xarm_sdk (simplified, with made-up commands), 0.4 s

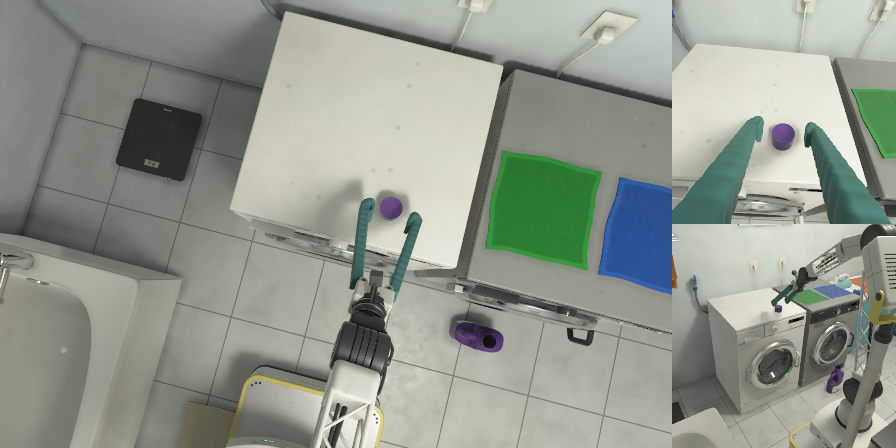R 900 -48 942, 70 -4 -71, -6 -100 0, 86. Camera 730 49 2171, 10 2 -99, 25 -97 1
arm.set_servo_cartesian([900.3, -47.8, 941.9, -180.0, -44.6, -3.2])
arm.set_gripper_position(385)

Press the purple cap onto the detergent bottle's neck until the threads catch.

arm.set_servo_cartesian([901.2, -47.5, 926.3, -180.0, -44.7, -3.3])
arm.set_gripper_position(372)
